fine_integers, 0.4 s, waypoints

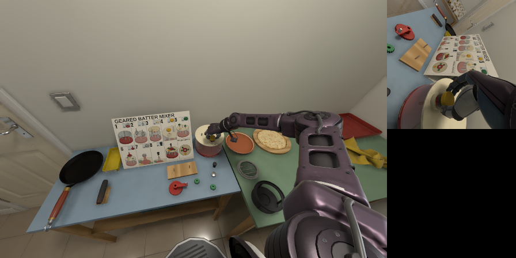R 546 -304 166, 25 -14 -96, 50 86 0, 26, tips 13 19 104, 20 57 105, 6 58 105, -8 35 48, -18 34 44. Base. Head -21 44. Camera 128 -32 705, 67 -25 -70, -36 -93 0
54551,-30380,16616,7462,27595,-1056,2644,1279,1864,10431,2023,5740,10542,573,5796,10507,-814,3502,4785,-1794,3392,4353,0,0,0,-3632,7693

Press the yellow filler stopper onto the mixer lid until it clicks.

54462,-30400,15976,7581,27817,-1464,1055,1680,4727,9430,1822,4287,10041,473,4446,10057,-817,3557,4721,-1794,3492,4253,-10,2,0,-3626,7693
